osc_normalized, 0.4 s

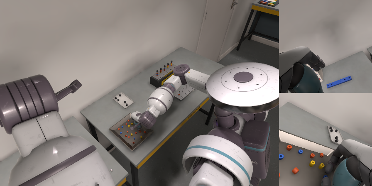R 600 -50 6, 8 -5 -100, 84 -54 9, 3, tips 24 41 133, 26 76 136, 9 54 93. L 502 515 675, 0 0 -100, -100 0 0, 119, tips 21 14 152, 30 -130 154, 6 -130 154. Base. Camera 100 610 1130, 41 -59 -70, -83 -56 -2

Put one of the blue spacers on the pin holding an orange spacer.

[0.000, 0.001, -0.004, 0.000, 0.000, 0.000, 1.00, -0.001, 0.031, 0.000, 0.007, -0.031, 0.001, 0.000, 0.000, 0.000, 0.000, 0.000, 0.000, 0.000, 0.000, 0.000, -1.00, 0.000, 0.000, 0.000, 0.000, 0.000, 0.000, 0.000, 0.000, 0.000, 0.000, 0.000, 0.000]
